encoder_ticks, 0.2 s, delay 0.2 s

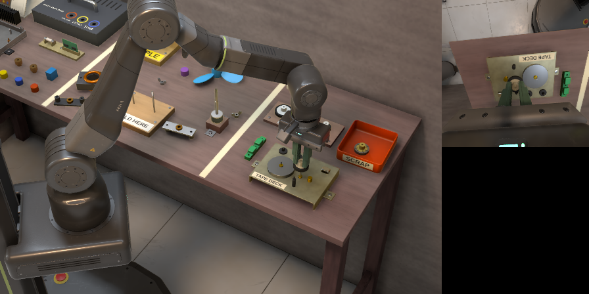R joints 0 38 74 0 68 -48, 603 -61 82, 0 0 -100, -75 66 0, 14. Torso joints 388. Base. Camera 251 -1252 1341, 9 71 -70, 99 -15 -2
2043,2482,2888,2048,2823,1497,14,388,0,0,2048

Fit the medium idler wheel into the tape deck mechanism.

2044,2493,2899,2048,2801,1496,0,388,0,0,2048
